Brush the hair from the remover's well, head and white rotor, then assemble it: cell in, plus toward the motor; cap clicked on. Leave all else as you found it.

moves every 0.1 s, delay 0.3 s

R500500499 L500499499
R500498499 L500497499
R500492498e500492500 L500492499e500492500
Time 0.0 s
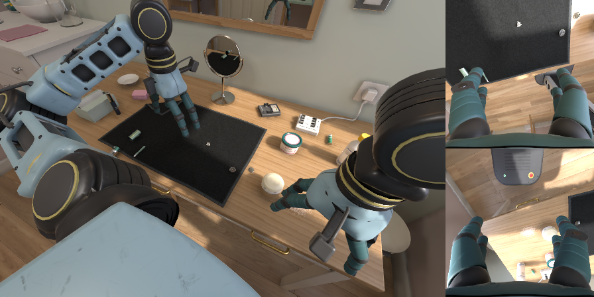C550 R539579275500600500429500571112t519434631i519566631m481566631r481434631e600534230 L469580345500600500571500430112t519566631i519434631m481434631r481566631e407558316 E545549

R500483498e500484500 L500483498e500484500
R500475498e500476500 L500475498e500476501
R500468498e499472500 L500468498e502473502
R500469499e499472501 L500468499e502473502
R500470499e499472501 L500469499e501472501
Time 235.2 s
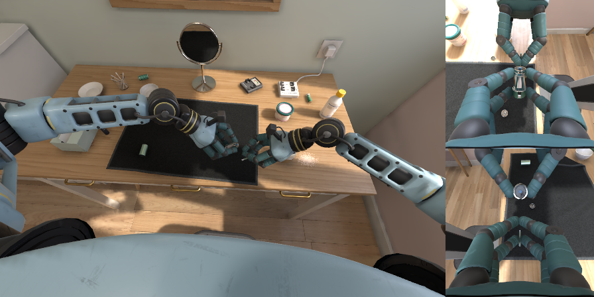C561 R521624314423564508510501599000t519493631i519506630m481508631r481492631e614584253 L505617316570571493491500400014t519515630i519485630m481483630r481515630e397563291 E506560

R504491500470525503500
R504490500465529503500
R504489499463531503500
R504488500462532503500
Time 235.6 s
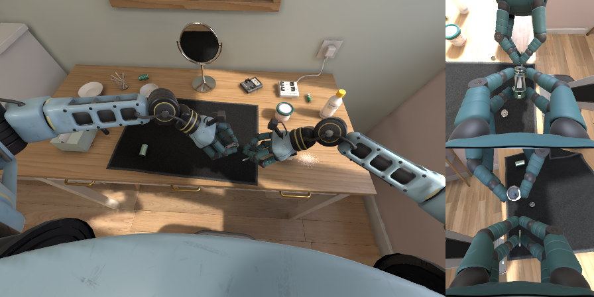C561 R522622314423564508528522594000t519493631i519506630m481508631r481492631e615583252 L505617316570571493491500400014t519515630i519485630m481483630r481515630e397563291 E506560

R504488500462532503500
R504488500462532504500
R504489500463532504500
R504488500463532504500
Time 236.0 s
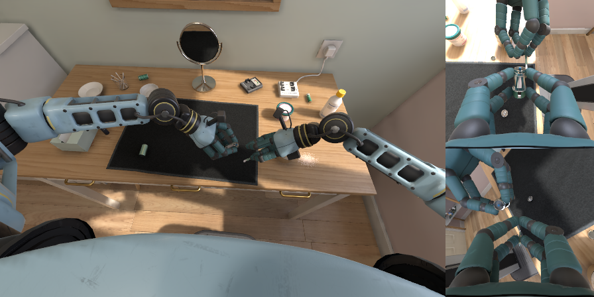C561 R523619314424564508552554566000t519493631i519506630m481508631r481492631e615581252 L505617316570571493491500400014t519515630i519485630m481483630r481515630e397563291 E506560

R504489499462531503500
R505489499462531503500
R504489499462532503500
R504488500463532503500
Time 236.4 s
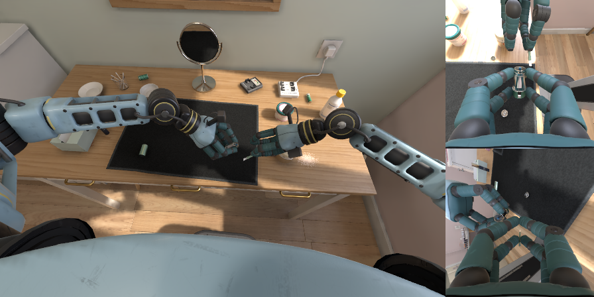C561 R524616314424564508565575514000t519493631i519506630m481508631r481492631e617579252 L505617316570571493491500400014t519515630i519485630m481483630r481515630e397563291 E506560

R504488500463532503500
R504488500463532503500e504490502 Lt500486495i500527486m500531482r500469481
R504489500463532504500
R504489500463532504500
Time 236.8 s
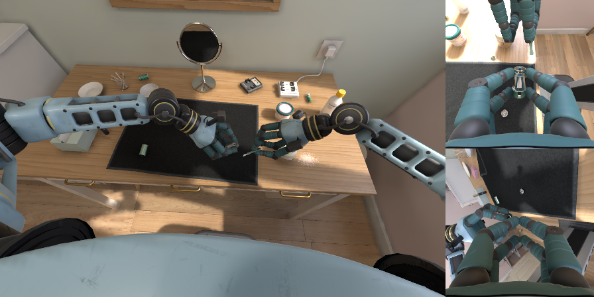C561 R526612314424565507557571458000t519493631i519506630m481508631r481492631e618576253 L505617316570571493491500400014t519515630i519485630m481483630r481515630e397563291 E506560

R504490500464530503500
R503492499474522502500
hold
hold
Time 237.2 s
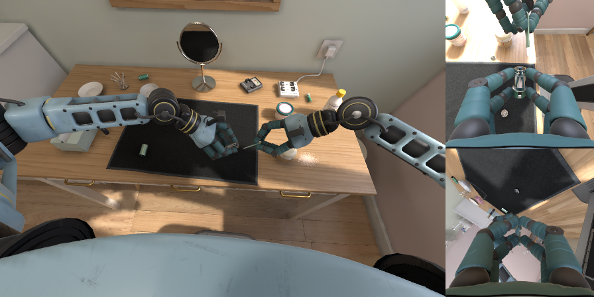C561 R527608315424565508530545416000t519493631i519506630m481508631r481492631e619573253 L505617316570571493491500400014t519516630i519485630m481483630r481516630e397563291 E506560

hold
hold
R500498500488510501500
R499497500478519502500
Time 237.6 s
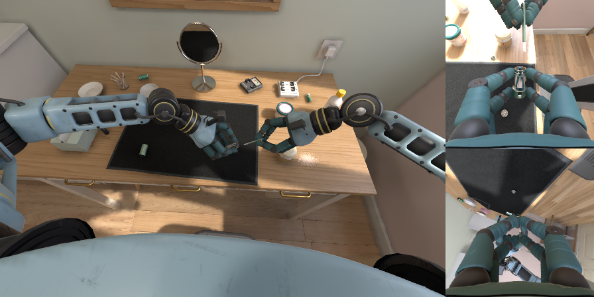C561 R528607315425565507516529406000t519493631i519506630m481508631r481492631e620572253 L505617316570571493491500400014t519516630i519486630m481483630r481516630e397563291 E506560

R495500500477520502500
R491504500485513501500
R489508500
R491508500498502500500
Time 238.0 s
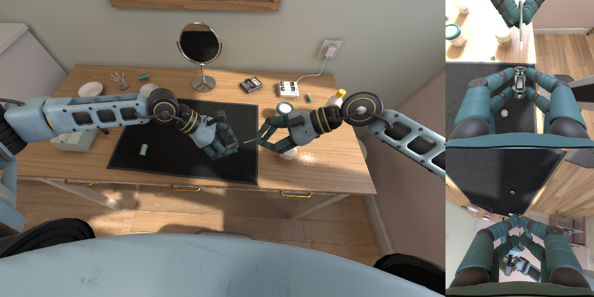C561 R528606315425565507504515401000t519493631i519506630m481508631r481492631e620571253 L505617316570571493491500400014t519516630i519486630m481483630r481516630e397563291 E506560

R494505500
hold
hold
hold
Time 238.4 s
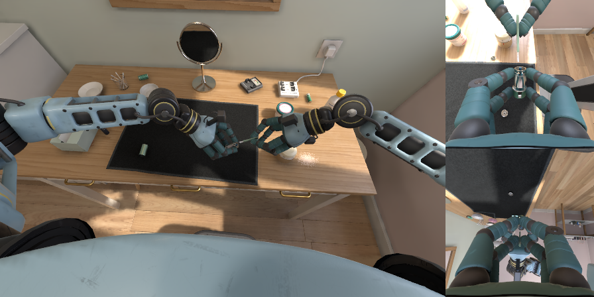C561 R525609315425566507496506400000t519493631i519506630m481508631r481492631e618573255 L505617316570571493491500400014t519516630i519486630m481483630r481516630e397563291 E506560

R499501500
R498502500
R497503500
R497503500
R496504500
R496503499
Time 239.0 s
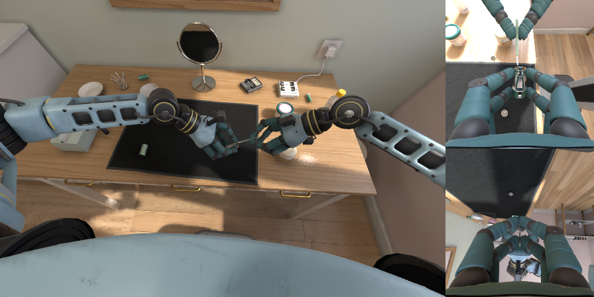C561 R524609316425566507496506400000t519493631i519506630m481508631r481492631e618574256 L505617316570571493491500400014t519516630i519486630m481483630r481516630e397563291 E506560

R497502499
hold
R499500499
hold
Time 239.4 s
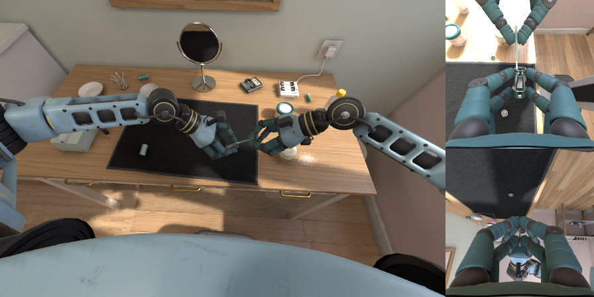C561 R523611316425566507496506400000t519493631i519506630m481508631r481492631e617574256 L505617316570571493491500400014t519516630i519486630m481483630r481516630e397563291 E506560

hold
R498501499
R497502499
Lt500485494m500530483
hold
R499500499500500501500
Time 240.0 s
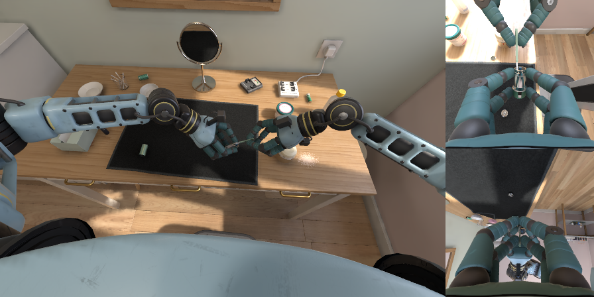C561 R523611316425566507496506400000t519493631i519506630m481508631r481492631e617575256 L505617316570571493491500400014t519516630i519486630m481483630r481516630e397563291 E506560

hold
hold
hold
hold
